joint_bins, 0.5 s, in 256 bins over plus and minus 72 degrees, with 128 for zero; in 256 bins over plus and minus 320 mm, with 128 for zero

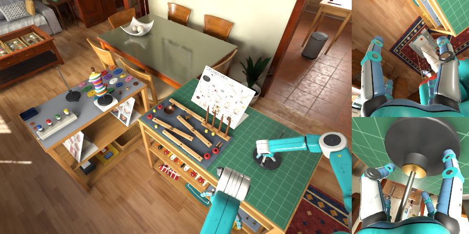R joints 64 76 -95 88 -115 81 -112, 397 -609 78, -17 -60 -78, 85 -49 19, 81, tips 0 -48 123, 81 0 119, 0 46 123, -81 0 119. L joints 114 25 -68 74 -68 102 -14, 419 -14 428, 0 0 -100, -1 -100 0, 126, tips 0 73 123, 73 0 123, 0 -73 123, -73 0 123. Torso joints 490. Base. Camera 385 222 1133, 45 -47 -76, -74 -67 -2

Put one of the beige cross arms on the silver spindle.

134 123 130 130 131 137 131 168 128 128 128 128 128 128 128 128 128 128 128 128 128 128 128 128 128 128 128 255 128 128 128 128 128 128 128 128 128 128 128 128 128 128 128 128
